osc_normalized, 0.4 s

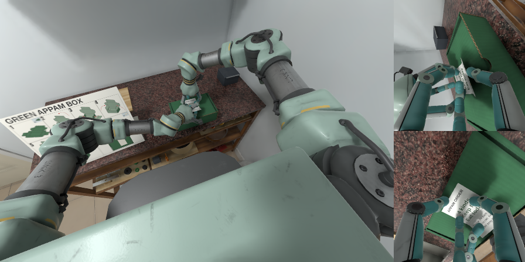R 601 -169 916, 10 0 -100, -100 1 -10, 46, tips 0 -31 147, 26 15 146, -26 16 146. L 532 -170 929, 59 -65 -47, -66 -6 -75, 25, tips 0 24 147, 16 -9 146, -16 -9 146. Base. Head -20 59. Camera 86 -23 1480, 48 -17 -86, -34 -94 0

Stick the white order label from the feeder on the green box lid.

[0.003, -0.001, -0.002, 0.000, 0.000, 0.000, 0.29, 0.000, 0.000, 0.000, 0.004, 0.007, 0.003, -0.007, 0.005, 0.000, -0.162, 0.001, 0.008, 0.000, 0.000, 0.000, 0.66, 0.000, -0.008, 0.000, 0.000, 0.000, 0.000, 0.000, 0.000, 0.000, 0.000, 0.000, 0.000, 0.000, 0.000]
